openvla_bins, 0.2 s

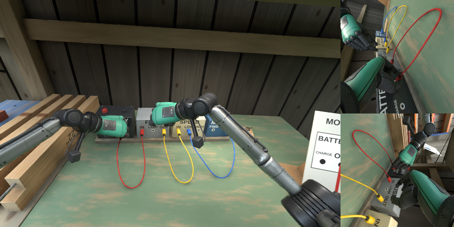R -38 42 576, -15 29 94, -99 -3 -15, 16, tips 15 25 124, 15 70 125, 6 43 74, -10 40 66, -21 39 60. L -197 90 601, -12 34 93, -99 1 -13, 4, tips 15 -34 124, 16 -60 126, 7 -45 65, -10 -42 58, -21 -41 52. Base. Head -18 21. Camera 464, 6 -85 -52

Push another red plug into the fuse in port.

128 128 128 128 128 128 43 128 128 128 128 128 128 128 128 128 128 128 128 128 128 128 130 127 127 128 127 127 0 128 128 128 128 128 128 128 128 128 128 128 127 128 128 127 128 128 128 128 128
